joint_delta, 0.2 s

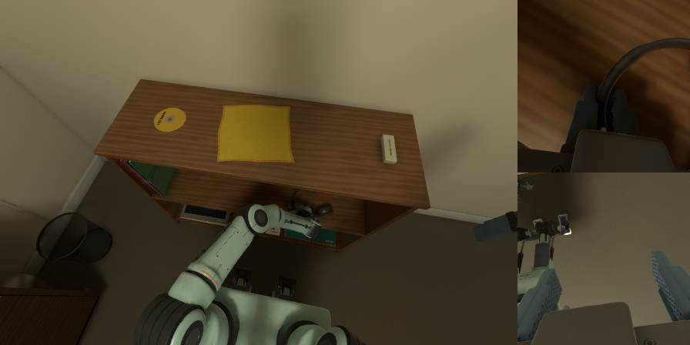R joints 22 -12 -5 85 -15 90 -31, 201 -434 1107, 0 0 -100, 0 -100 0, 94. L joints -10 105 30 59 -135 69 129, 432 -81 502, 63 28 -72, 41 -91 1, 16. Torso joints 269. Camera 20 12 1532, 48 9 -87, 18 -98 0

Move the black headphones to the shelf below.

R500500499505500496500500 L487522482460512480497494 T502
